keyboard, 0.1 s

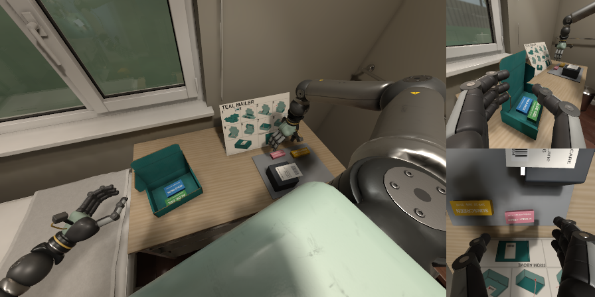R 321 647 545, 1 100 1, -93 1 -36, 109, tips 0 -63 146, 23 64 147, 0 63 147, -23 64 147. L -363 524 199, 54 8 84, 84 7 -54, 38, tips 0 29 145, 23 -28 147, 0 -27 146, -23 -27 147. Base. Head -30 52. Camera 779, 0 79 61, 100 0 0

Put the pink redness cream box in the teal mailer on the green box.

R> z3 thumb 0 -8 -2 index 0 5 -2 middle 0 4 -1 ring 0 4 -2 L> x1
